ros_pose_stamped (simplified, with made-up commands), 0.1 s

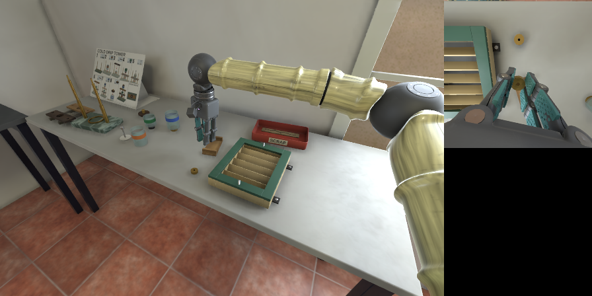R 711 194 111, 1 1 -100, 56 83 1, 21. Base. Camera 136 18 498, 79 16 -59, 20 -98 0
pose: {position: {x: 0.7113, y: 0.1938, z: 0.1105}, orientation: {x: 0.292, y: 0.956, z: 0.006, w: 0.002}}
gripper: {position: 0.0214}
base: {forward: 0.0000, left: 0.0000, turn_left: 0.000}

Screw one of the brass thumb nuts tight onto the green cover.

pose: {position: {x: 0.7309, y: 0.1445, z: 0.1203}, orientation: {x: 0.130, y: 0.992, z: 0.002, w: 0.003}}
gripper: {position: 0.0139}
